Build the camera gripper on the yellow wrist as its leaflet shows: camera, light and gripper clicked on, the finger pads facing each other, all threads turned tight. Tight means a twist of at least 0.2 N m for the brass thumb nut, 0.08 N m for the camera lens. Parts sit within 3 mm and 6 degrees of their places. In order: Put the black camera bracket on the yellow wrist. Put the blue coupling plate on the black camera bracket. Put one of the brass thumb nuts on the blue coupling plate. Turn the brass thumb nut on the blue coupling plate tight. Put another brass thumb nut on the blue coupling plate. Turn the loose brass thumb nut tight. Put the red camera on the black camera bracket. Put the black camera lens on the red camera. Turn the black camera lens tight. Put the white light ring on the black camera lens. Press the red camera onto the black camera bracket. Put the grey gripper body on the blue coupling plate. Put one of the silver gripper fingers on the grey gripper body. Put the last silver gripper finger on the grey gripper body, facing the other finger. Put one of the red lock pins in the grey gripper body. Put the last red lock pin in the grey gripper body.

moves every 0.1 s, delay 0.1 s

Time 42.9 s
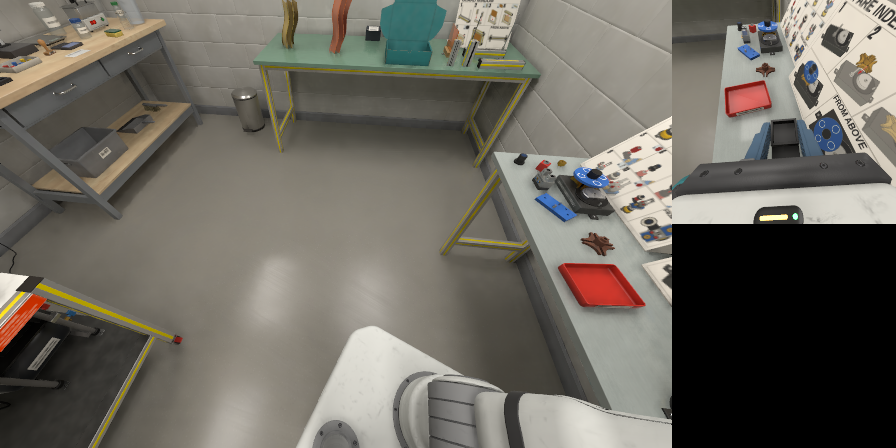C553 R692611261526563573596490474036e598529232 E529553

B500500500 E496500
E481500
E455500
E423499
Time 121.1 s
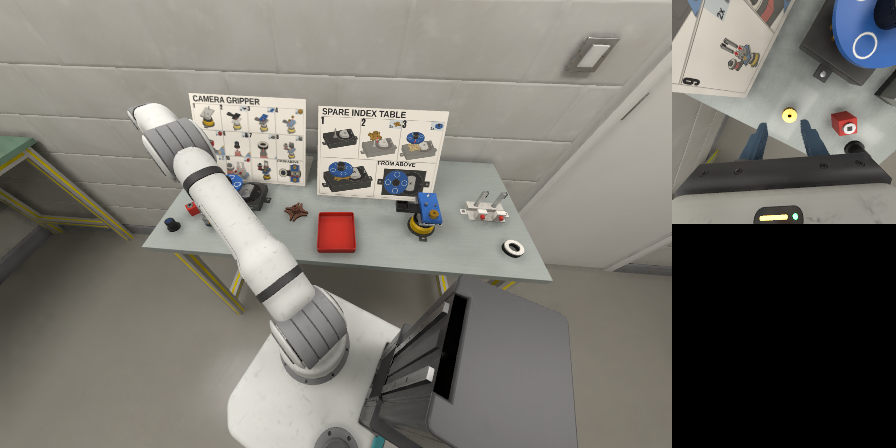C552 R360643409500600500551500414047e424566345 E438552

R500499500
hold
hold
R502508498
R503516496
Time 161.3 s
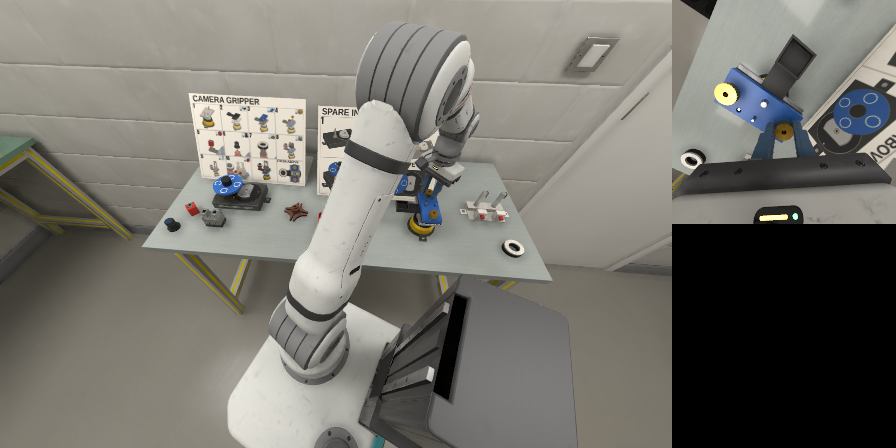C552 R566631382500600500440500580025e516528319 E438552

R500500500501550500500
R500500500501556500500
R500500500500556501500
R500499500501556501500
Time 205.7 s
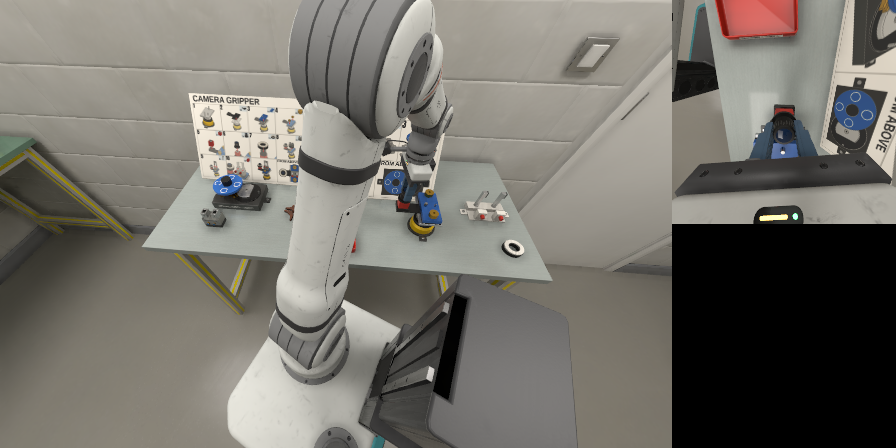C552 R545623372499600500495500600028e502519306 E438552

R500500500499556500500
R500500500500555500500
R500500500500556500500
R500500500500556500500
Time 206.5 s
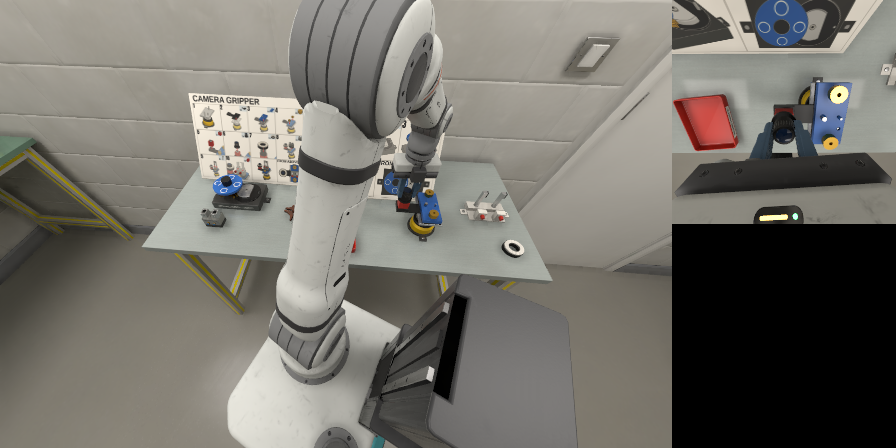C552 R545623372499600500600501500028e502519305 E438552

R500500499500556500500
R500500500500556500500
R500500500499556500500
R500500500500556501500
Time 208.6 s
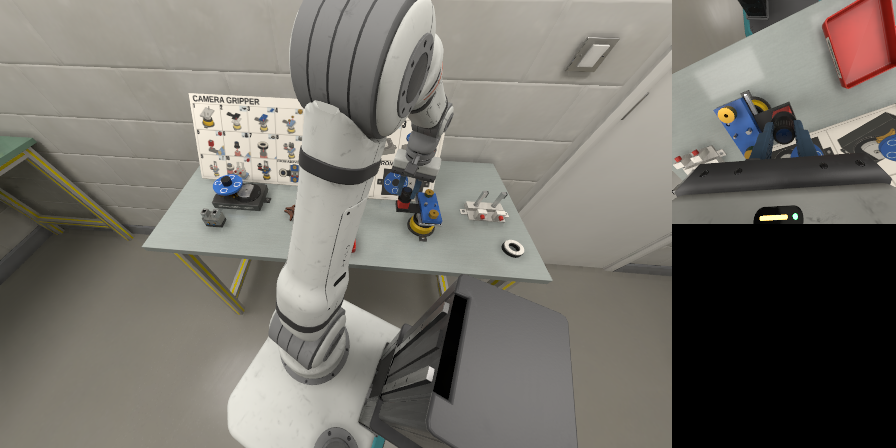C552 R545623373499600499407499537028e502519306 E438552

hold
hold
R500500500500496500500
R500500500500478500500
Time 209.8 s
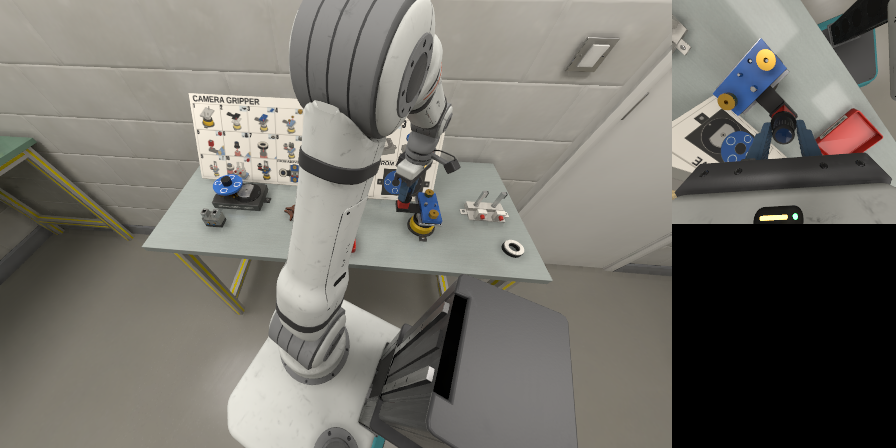C552 R545623373499600499441499419035e502519306 E438552

R500500500500444500500
R500500500500444500500
R500500500500444500500
R500500500500445500500
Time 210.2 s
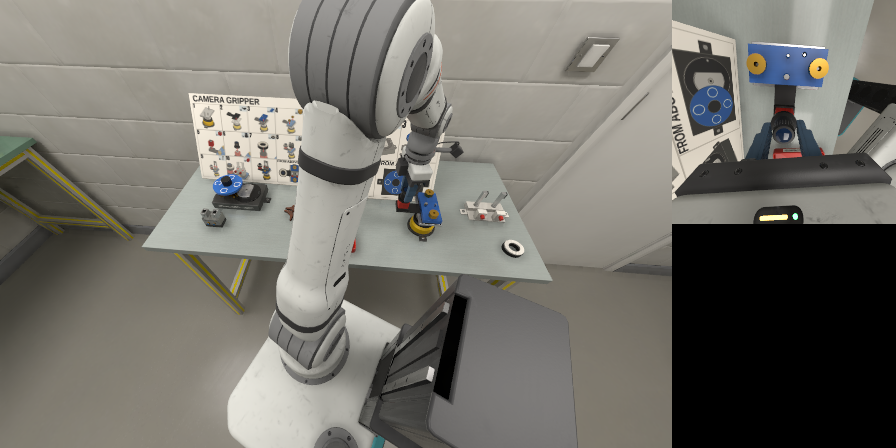C552 R545623372500600499517500402035e502519306 E438552

R500500500500445500500
R500500500500444500500
R500499500500444500500
R500500500499444500500
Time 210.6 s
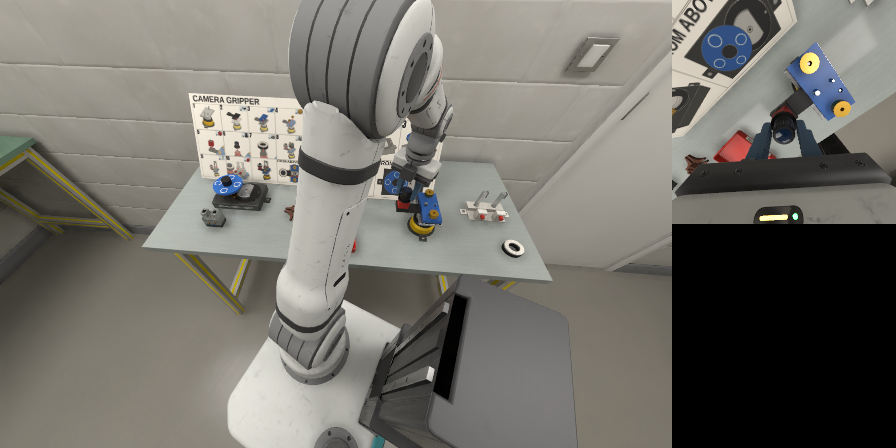C552 R545623373499600500583500444035e502519306 E438552

R500500500500444500500
R500500500500444500500
R500499500500444500500
R500500500500444500500
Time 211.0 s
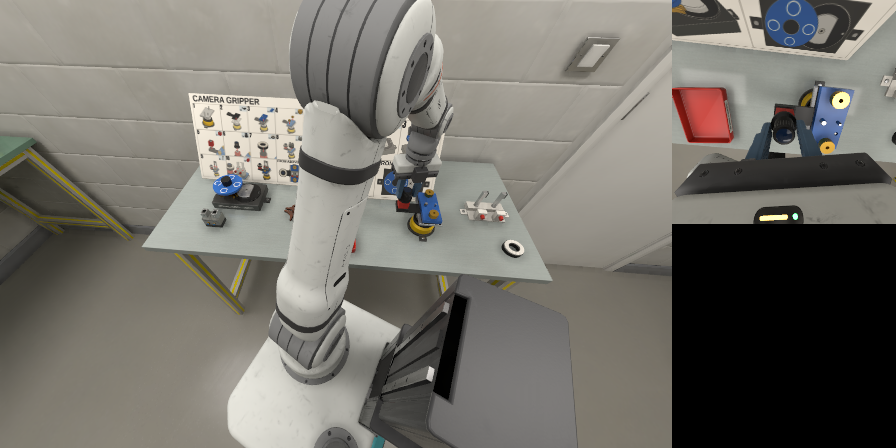C552 R545623372499600500598501521035e502519306 E438552

R500500500500444500500
R500500500500444500500
R500500500500444500500
R500500500500444500500
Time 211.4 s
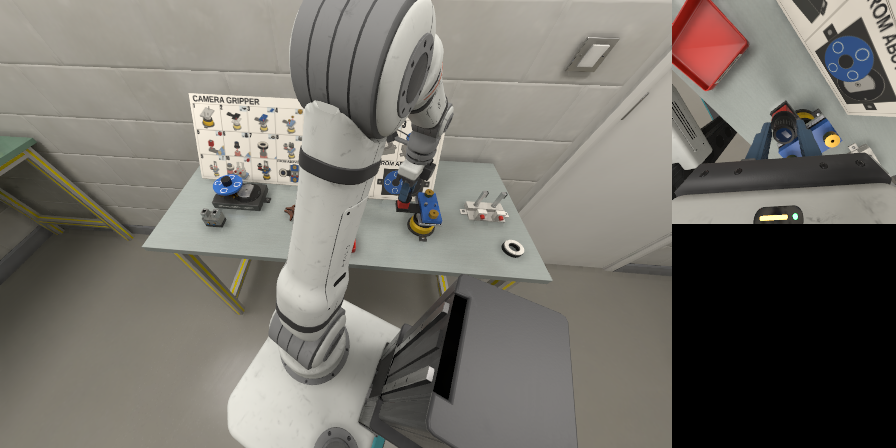C552 R545623373499600499552501585035e502519306 E438552

R500500500500444500500
R499500500500444500500
R499500500500448500500
R500500500500467500500
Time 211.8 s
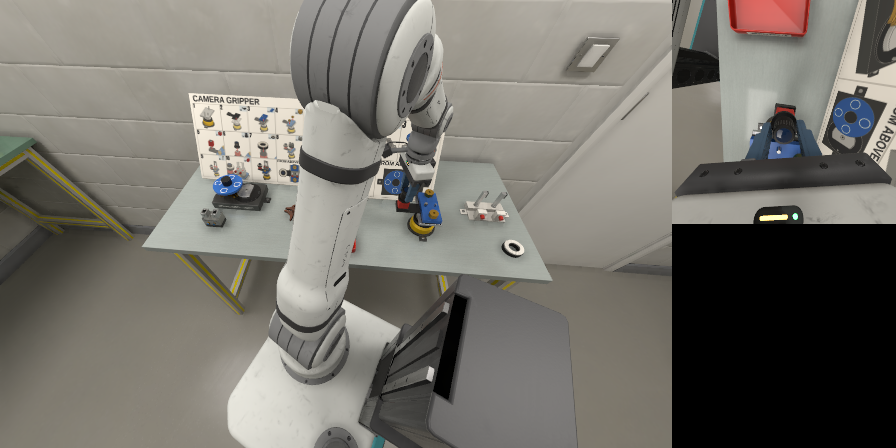C552 R545623373499600499474501597035e502519306 E438552

R500500500501487500500
R500500500
R500499500500500500490
hold
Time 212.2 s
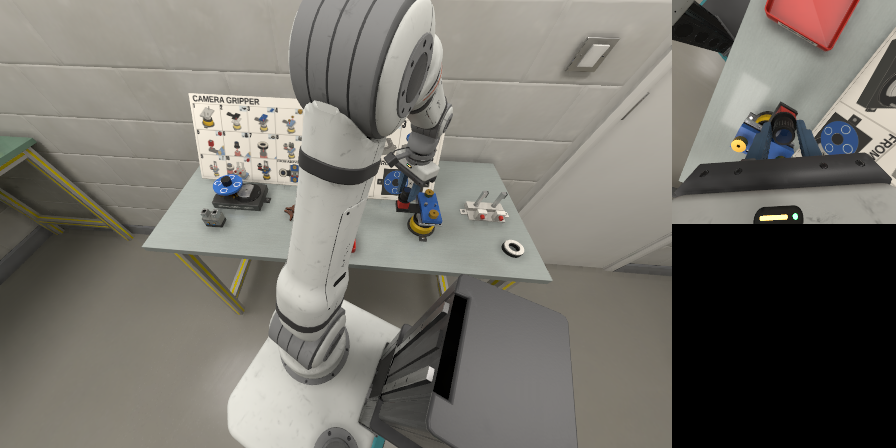C552 R545623372499600500447500585035e502519306 E438552

hold
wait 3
R500500500500500500496
hold
R500501500500504500500
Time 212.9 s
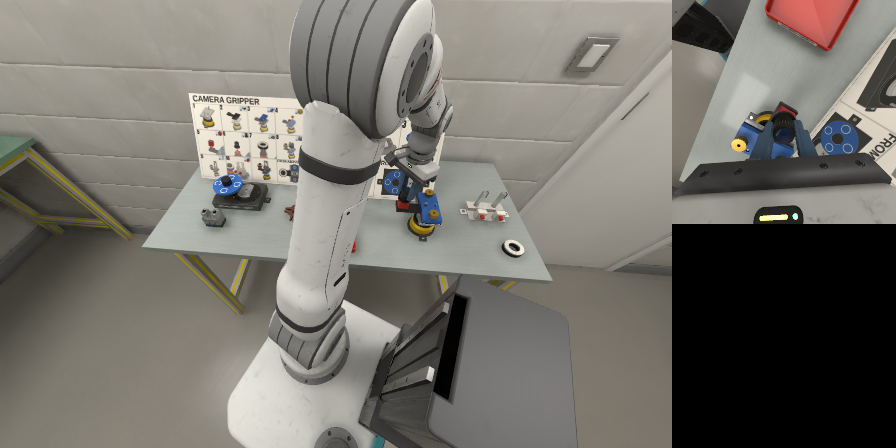C552 R545623373499600499447500585028e502519306 E438552

R500501500500523500500
R500501500500543500500
R500501500500554500500
R500501500500556500500
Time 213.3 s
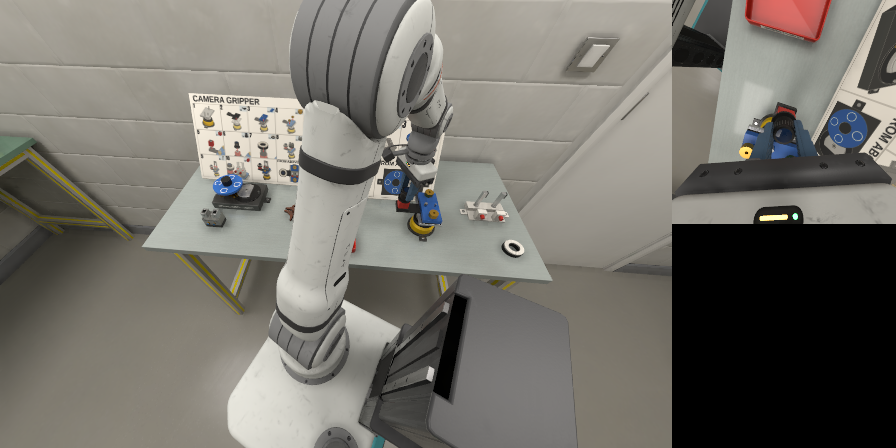C552 R545623373499600500475500597028e502519306 E438552

R500501500500556500500
R500501500500556500500
R500501500500557500500
R500501500500557500500
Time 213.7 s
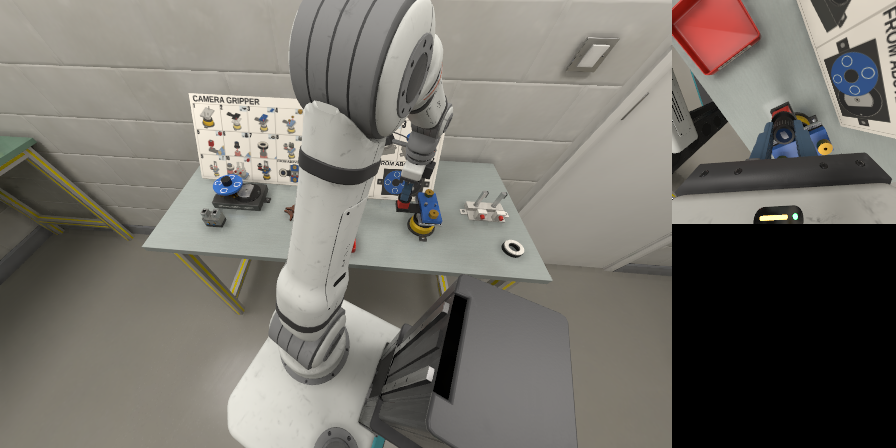C552 R545623373499600500552500585028e502519306 E438552

R500501500499557500500
R500501500500556500500
R500501499500556500500
R500501499500556500500
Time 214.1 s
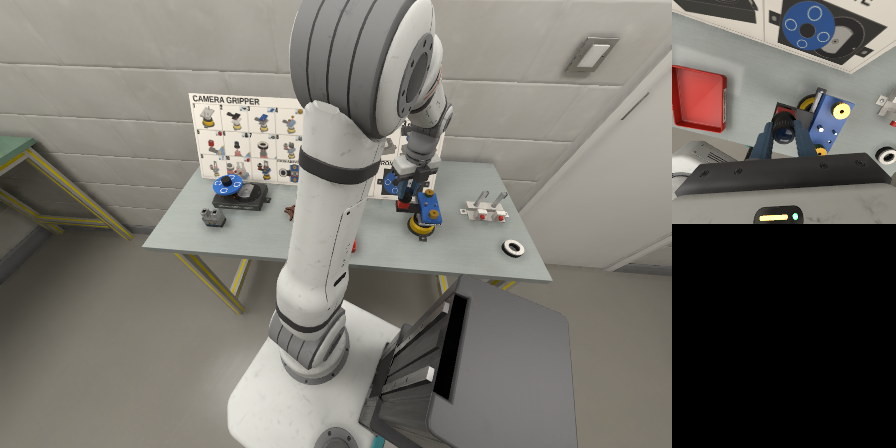C552 R545623373500600499595501530028e502519306 E438552

R500501500500556501500
R500501500500556501500
R499501500500556500500
R499500500500556500500
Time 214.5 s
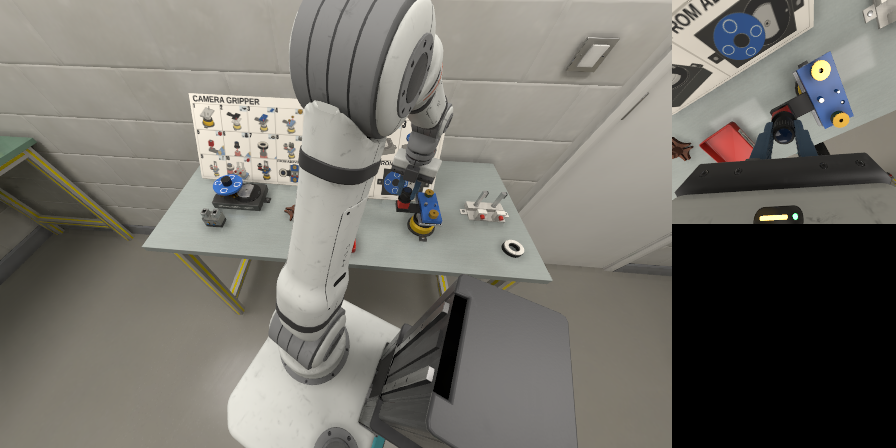C552 R545623373499600500583500444028e502519306 E438552

R499500500500556500500
R500500500500556501500
R500500500500556501500
R500500500500556500500
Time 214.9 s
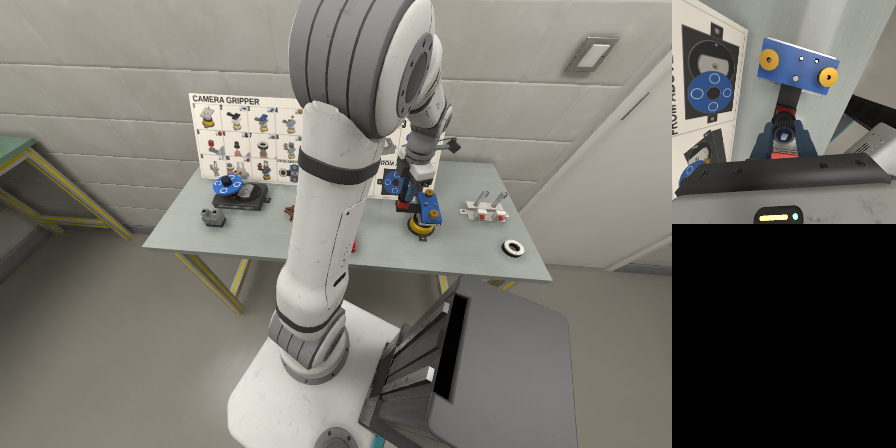C552 R545623373500600499527500404028e502519306 E438552

R499500500500556500500
R499500500500556500500
R500500500500556500500
R500500500500556500500
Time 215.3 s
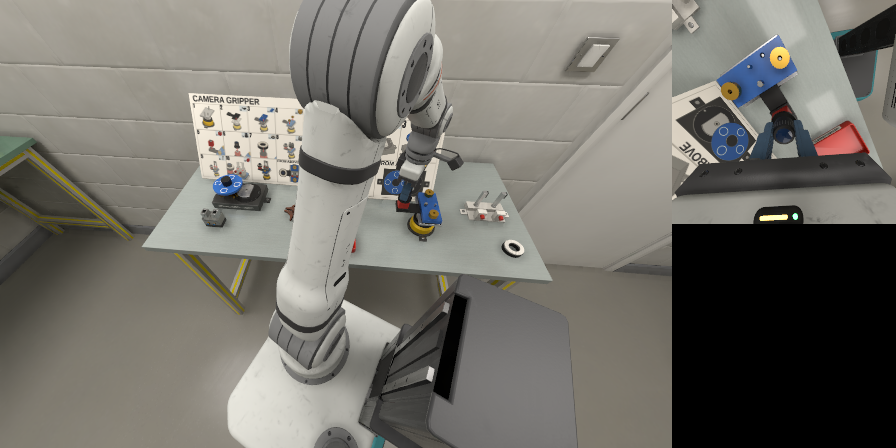C552 R545623373499600499440499420028e502519306 E438552

R500500500500556500500
R500500500500556500500
R500500500500556500500
R500500500500552500500
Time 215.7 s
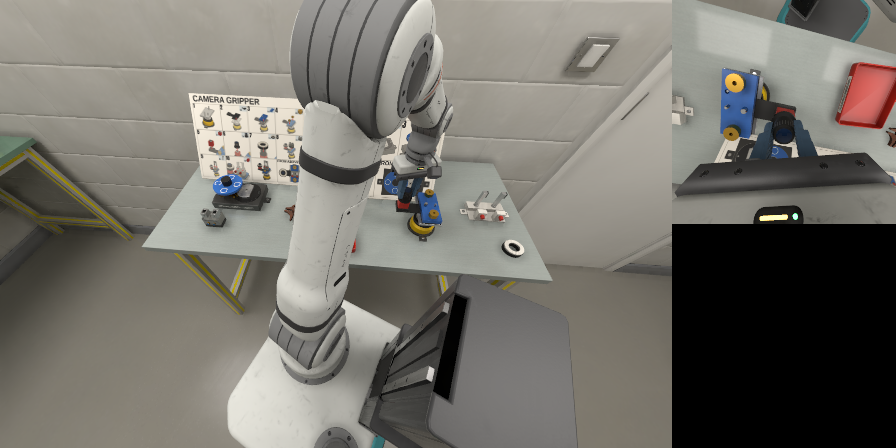C552 R545623373499600499401499487028e502519306 E438552

R500500500500534500500
hold
hold
hold
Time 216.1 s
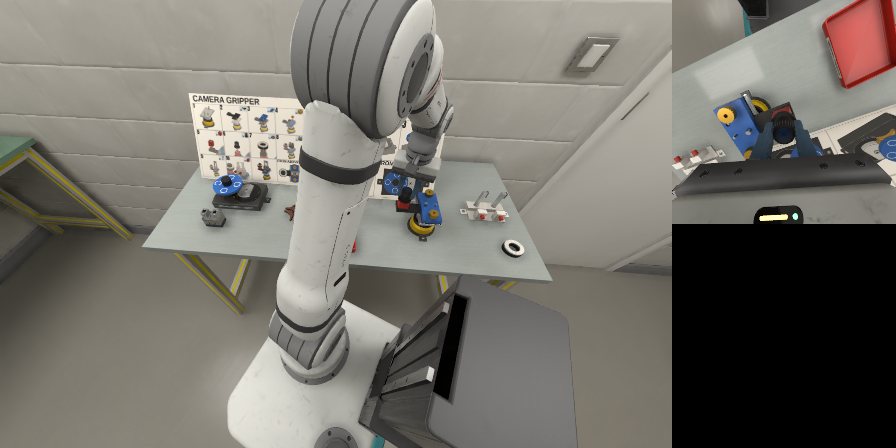C552 R545623373499600500407499537028e502519306 E438552

R500500500500500500510
R500500500500500500507
hold
hold
hold
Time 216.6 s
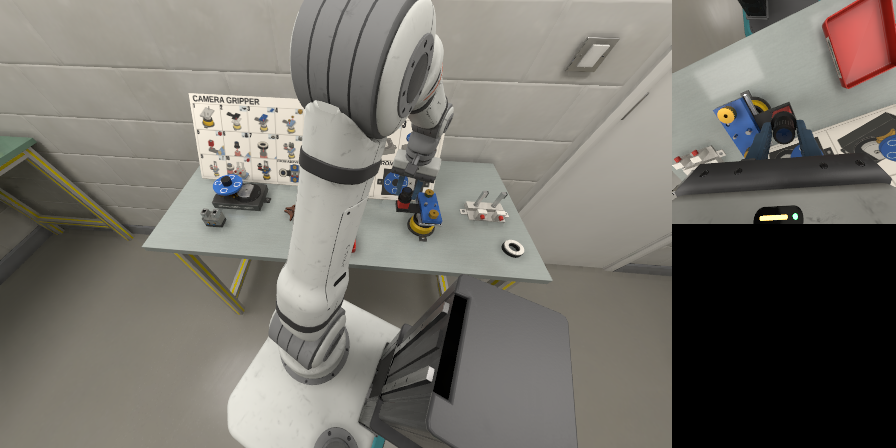C552 R545623373499600500407499537035e502519306 E438552

hold
R500500500500488500500
R500500500500467500500
R500500500500451500500
R499500500500445500500
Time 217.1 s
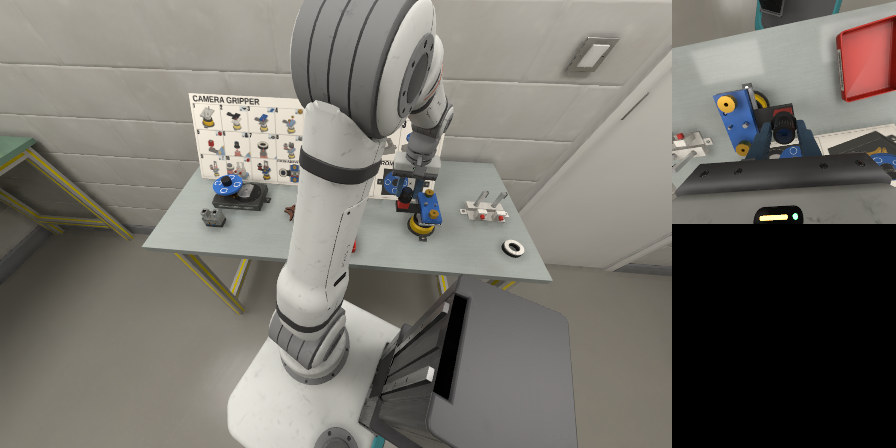C552 R545623373499600499401499517035e502519306 E438552

R499500500500444500500
R500500500500444500500
R500500500500444500500
R500500500500444500500
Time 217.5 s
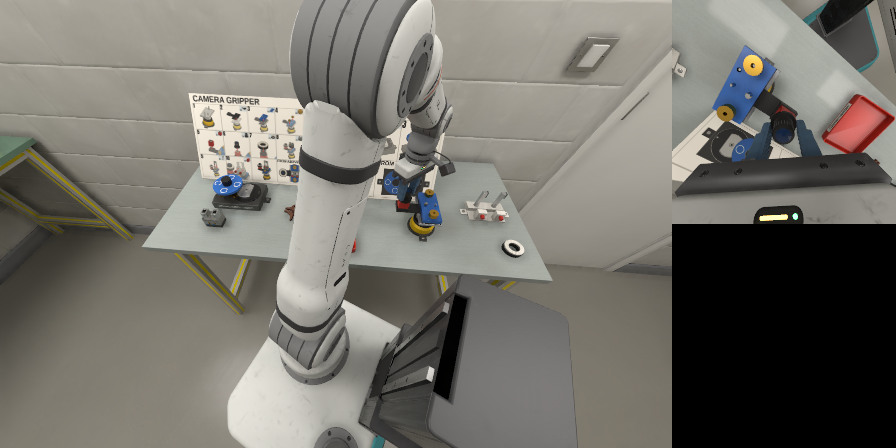C552 R545623373499600499419499441035e502519306 E438552

R500499500500444500500
R500499500500444500500
R500500500500444500500
R500500500500444500500
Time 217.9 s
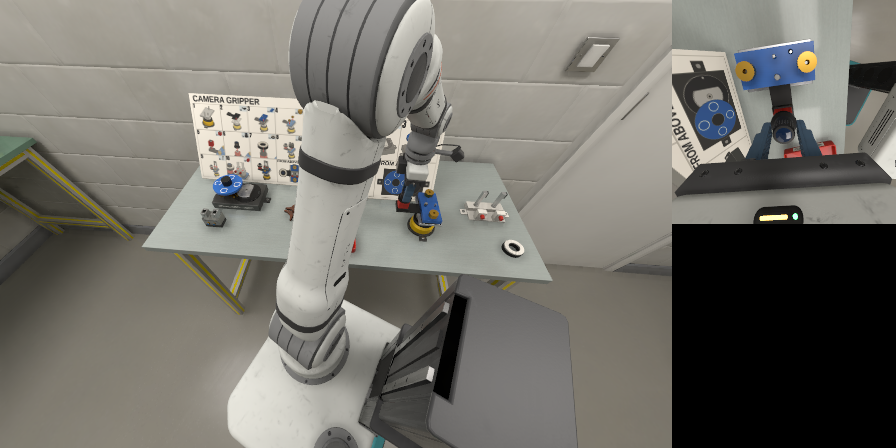C552 R545623373500600499487499401035e502519306 E438552

R500500500500444500500
R500500500500444500500
R500500500500444500500
R500500500500444500500
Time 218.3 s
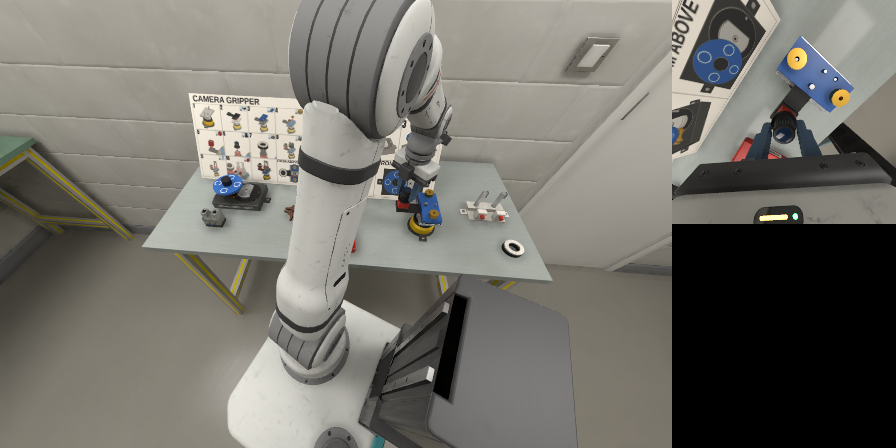C552 R545623373500600500563500422035e502519306 E438552

R500500500500444500500
R500500500499444500500
R500499500499445500500
R500500500500445500500
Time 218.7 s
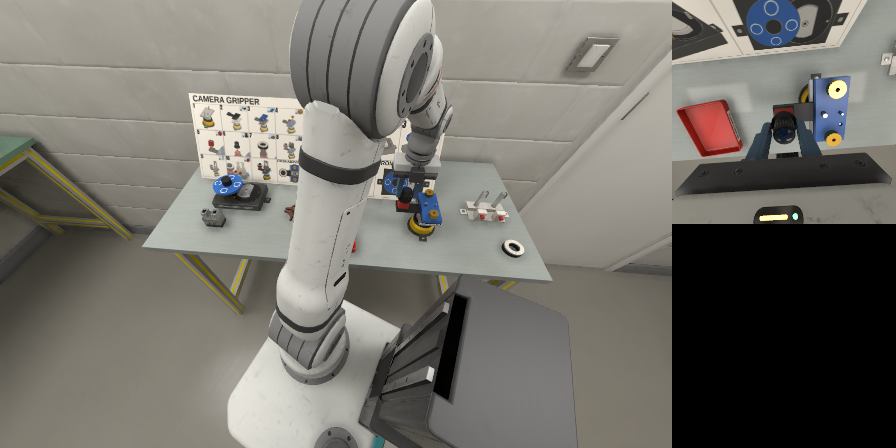C552 R545623373499600499600501502035e502519306 E438552

R500500500500444500500
R500500500500444500500
R500500500500444500500
R500500500500444500500
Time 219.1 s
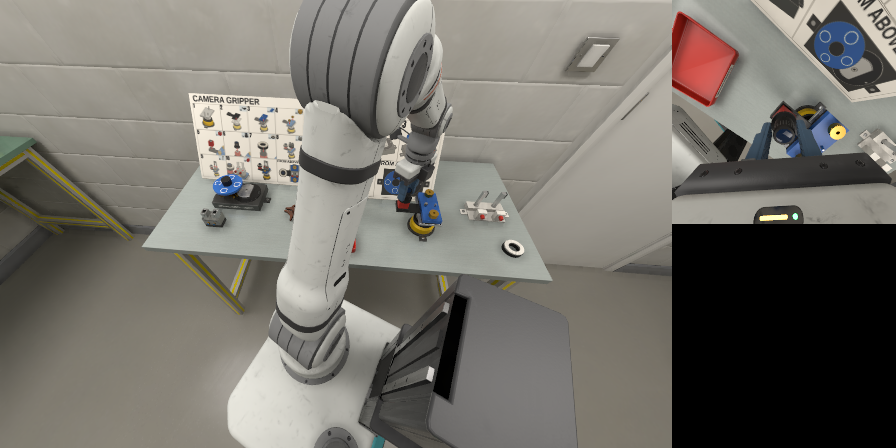C552 R545623373499600499568501573035e502519306 E438552

R500500500500444500500
R500500500500444500500
R500500500500444500500
R500499500500444500500
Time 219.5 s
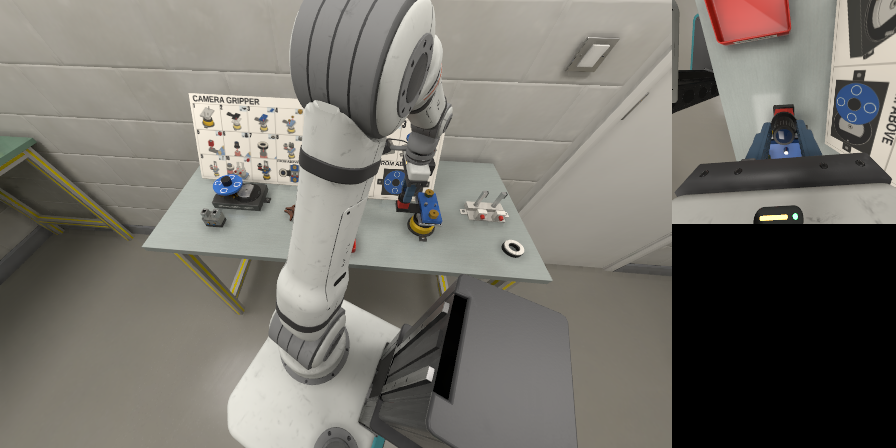C552 R545623373499600499505501600035e502519306 E438552

R500499500500456500500
R500500500500478500500
R500500500500494500500
hold
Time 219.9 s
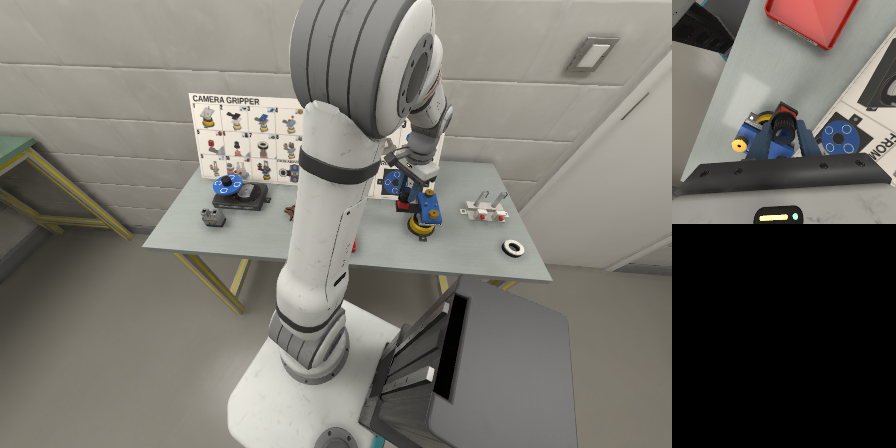C552 R545623373500600499448500585035e502519306 E438552

R500500500500500500490
hold
hold
hold
hold
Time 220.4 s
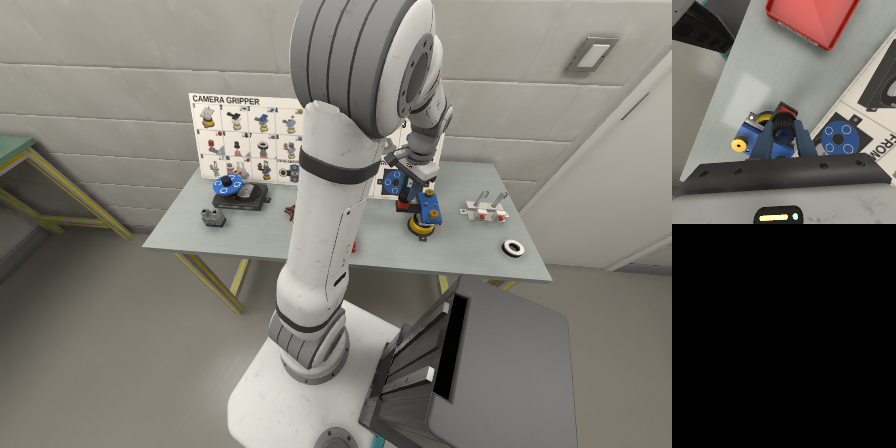C552 R545623373500600499447500585028e502519306 E438552

hold
R500500500500500500496
hold
R500500500500512500500
R500500500500533500500
R500500500500549500500
R500500500500554500500
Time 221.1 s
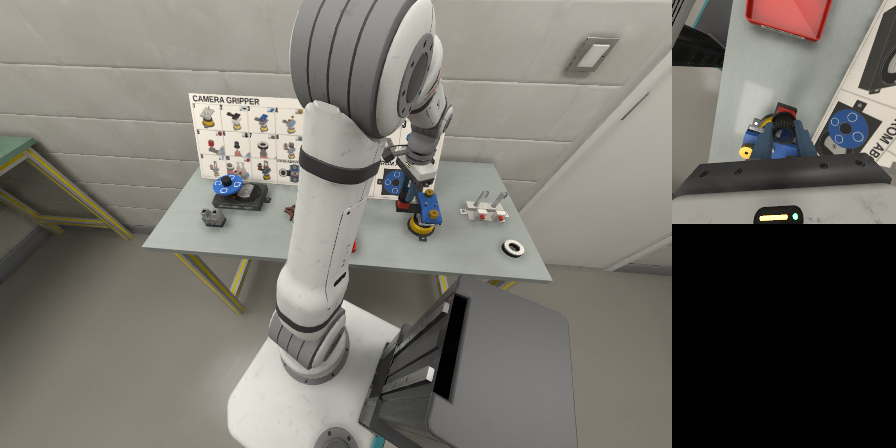C552 R545623373499600499475501597028e502519306 E438552

R500500500500554500500
R500500500500555500500
R500500500500555500500
R500500500500555500500
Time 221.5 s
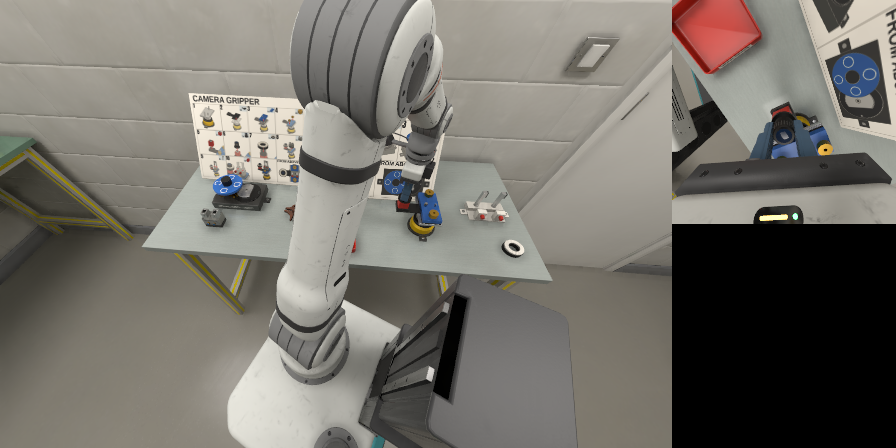C552 R545623373499600499542501591028e502519306 E438552

R500500500500555500500
R500500500500554500500
R500500500500554500500
R500500500500555500500
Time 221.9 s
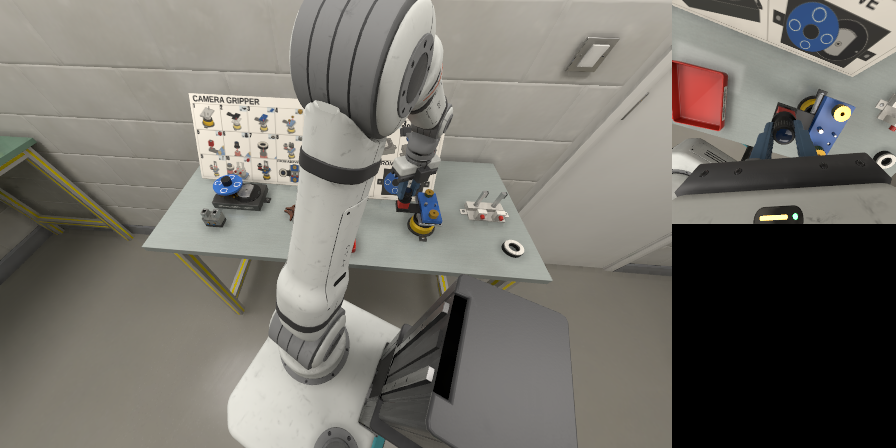C552 R545623373499600500594501534028e502519306 E438552

R500500500500555500500
R500500500500555500500
R500500500500555500500
R500500499500555500500
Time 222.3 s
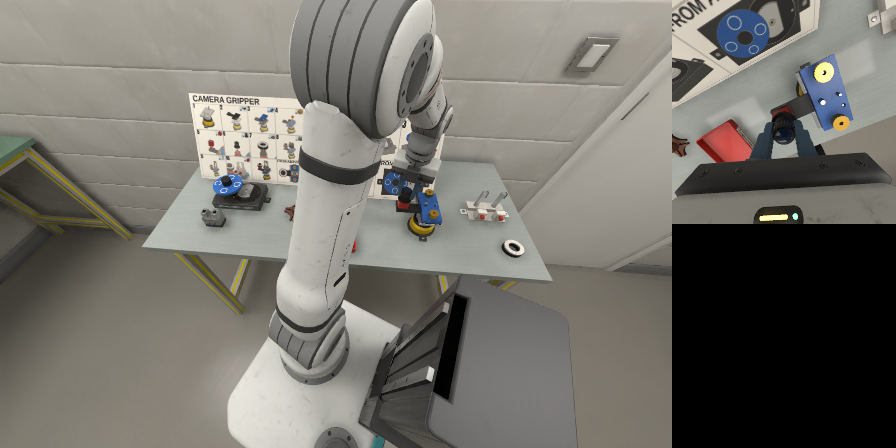C552 R545623373499600500586500448028e502519306 E438552

R500500499500554500500
R500500500499554500500
R500500500499555500500
R500500500500555500500
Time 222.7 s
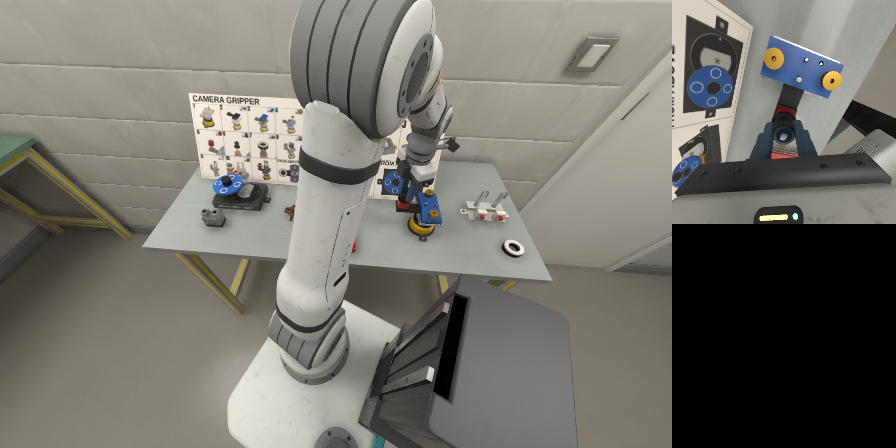C552 R545623373500600500534500406028e502519306 E438552

R500500499501555500500
R500500499500555500500
R499500500500555500500
R500500500500554500500
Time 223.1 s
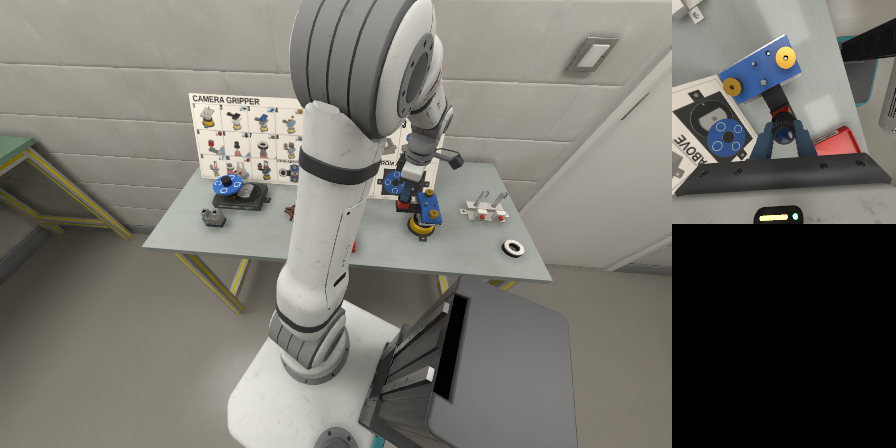C552 R545623372499600500448499415028e502519306 E438552

R500500500500554500500
R500500500500555500500
R499500500500555500500
R500500500500556500506
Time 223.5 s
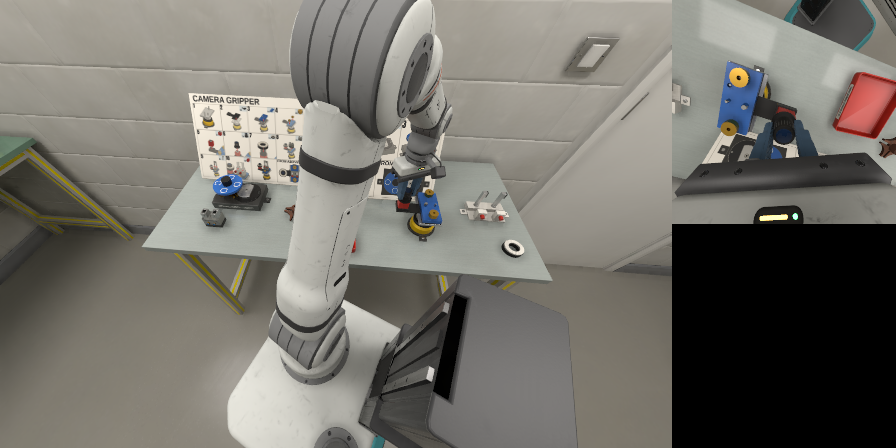C552 R545623373500600499403499476028e502519306 E438552

R500500500500544500506
R500500500500523500500
hold
hold
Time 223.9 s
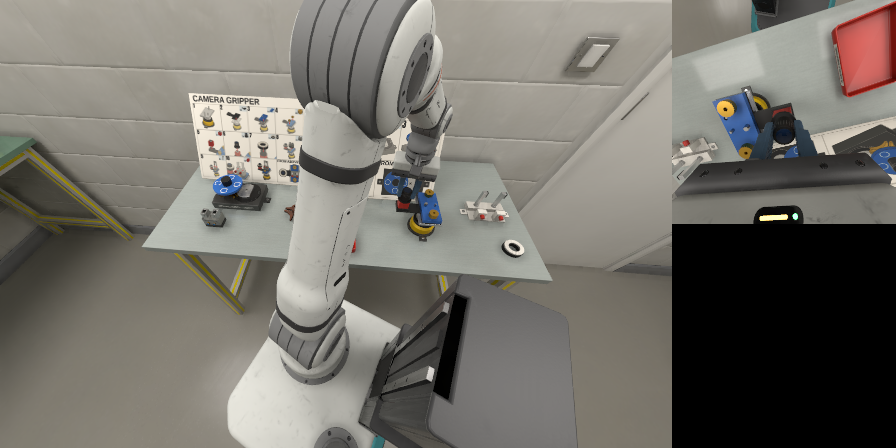C552 R545623373500600499403500525028e502519306 E438552

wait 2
R500500500500507500500
R500500500500513500500
R500500500500511500500
hold
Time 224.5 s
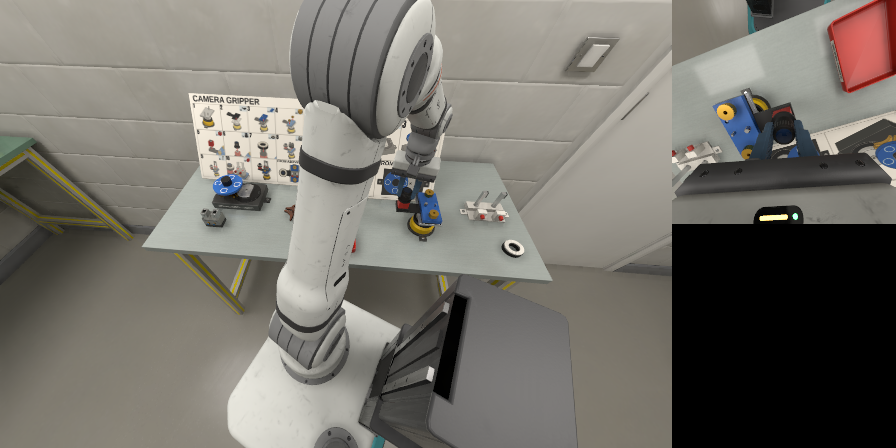C552 R545623373500600499406500533028e502519306 E438552

R500500500500502500500
hold
hold
R500500500500500500510
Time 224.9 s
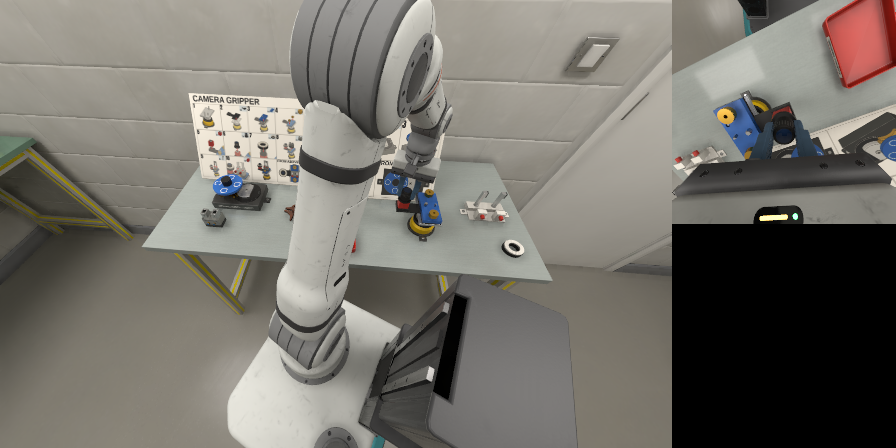C552 R545623373499600499407500537028e502519306 E438552

R500500500500500500509
hold
hold
R500498500
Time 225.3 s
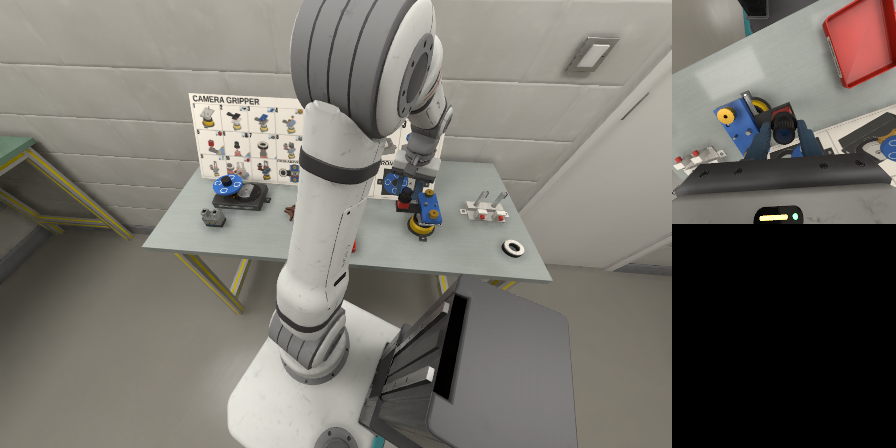C552 R545623373499600499407500537037e502519306 E438552

R500490500
R501482500
R505477498499499499500
R512476496498496497500
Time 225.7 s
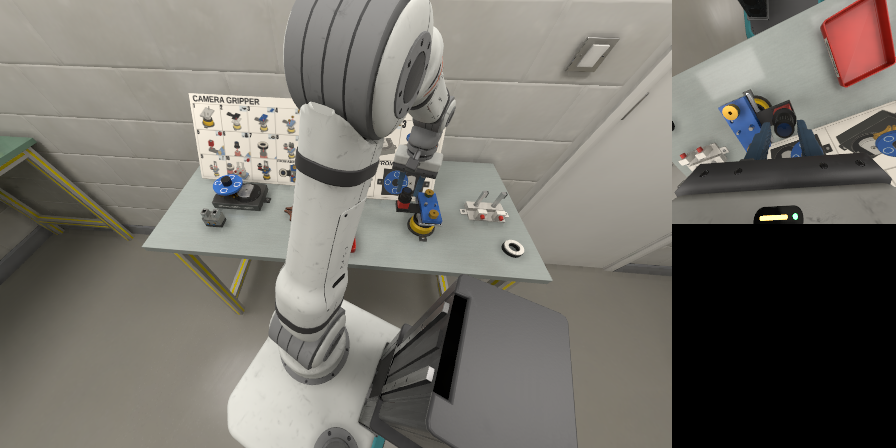C552 R546618372500600499407500537037e501518305 E438552

R523481492496493493500
R533486489494490490540
R540491487492488489540
R542493485491487489540
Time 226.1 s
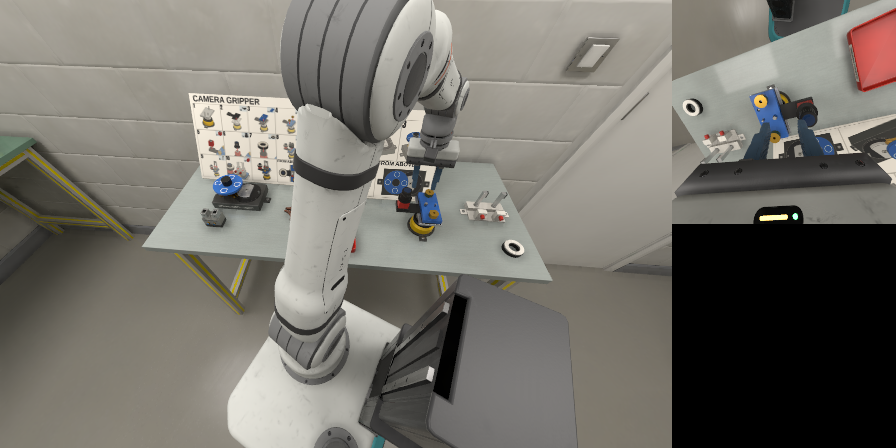C552 R554612370509600495405510528038e501518303 E438552

R542497485490487489532
R541501486490486490500
R540505486489486490500
R539508487489486491500
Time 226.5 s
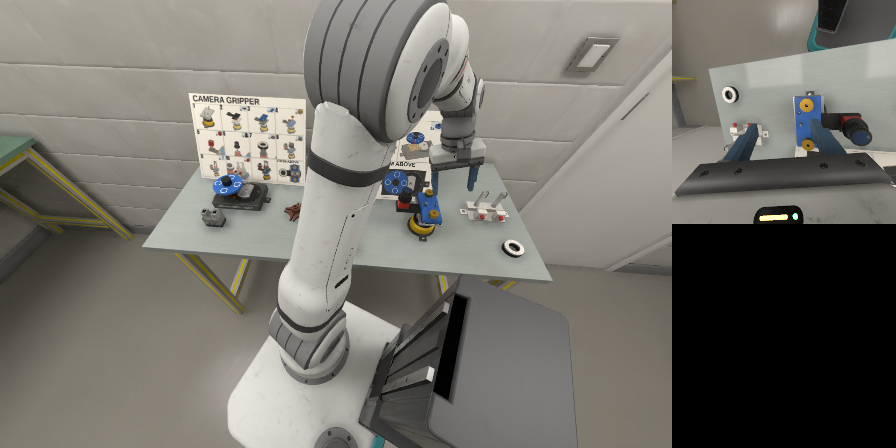C552 R572610364525596485404526508074e505519305 E438552

R538509488489486492500
R536511489489485493500
R534511489489485493500
R532512489489485494500
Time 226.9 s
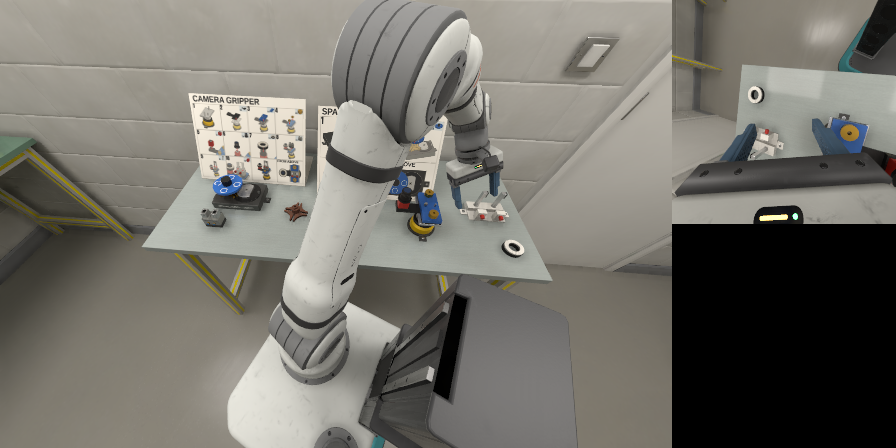C552 R590614358541588477409537480079e510522309 E438552

R531513491489484495500
R530514492488484496500
R528514492488484496500
R526515493489485497500
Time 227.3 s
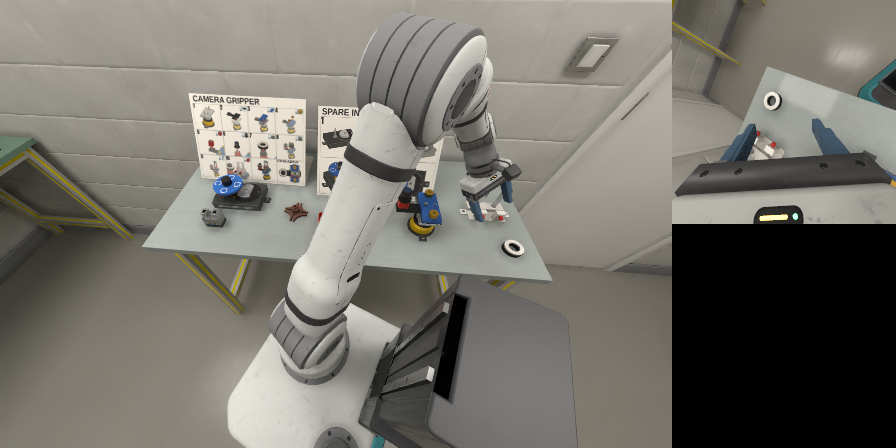C552 R601619355551582474418538457079e516525312 E438552

R524515493489485497500
R523515495489484498500
R522516495489484499500
R521517495489484499500
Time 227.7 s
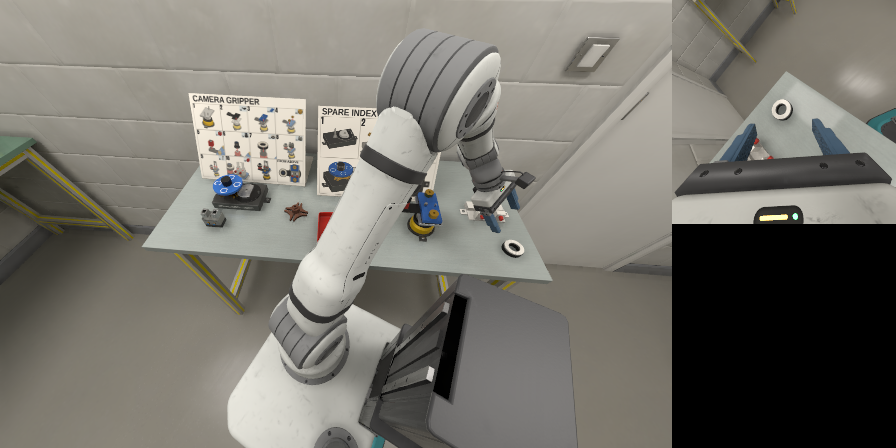C552 R613626352561575474433531432079e522529315 E438552

R519518495488484500500
R518518496488484500500
R517518496489484500500
R515519497490484501500
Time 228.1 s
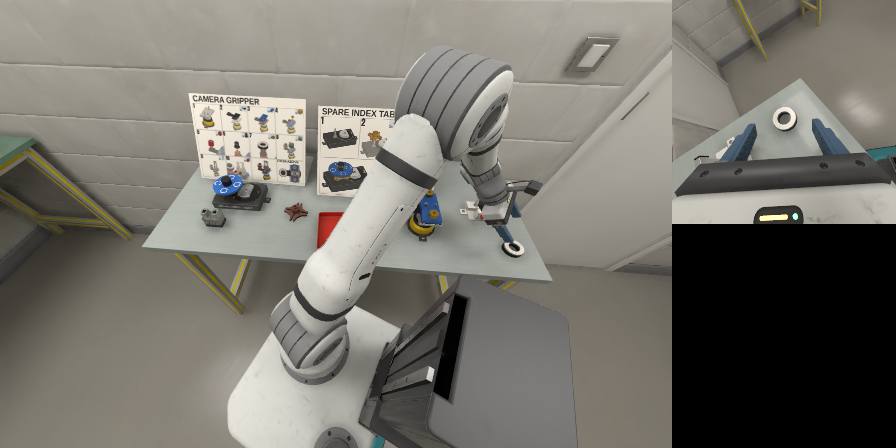C552 R622633350567570476451518414079e528533317 E438552

R513519497490485502500
R511518497490486502500
R508515498492489501500
R505510499495492501500
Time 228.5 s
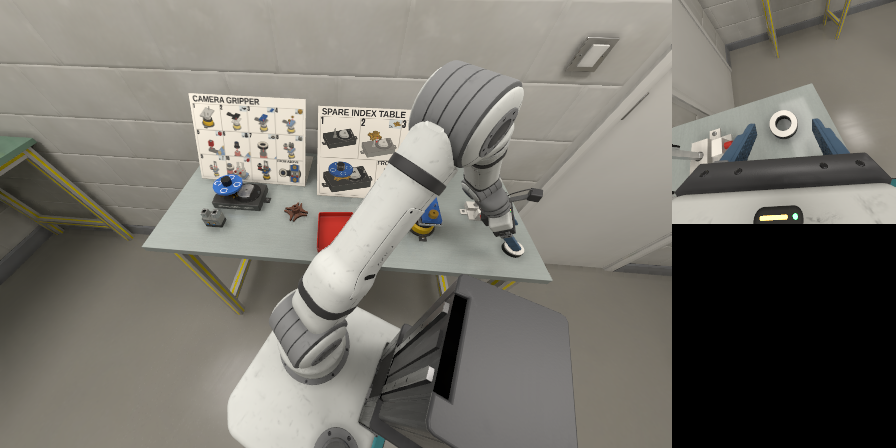C552 R626640349570569480468505405079e534536318 E438552

R503505499
R501502499499499500500
R500500500
hold
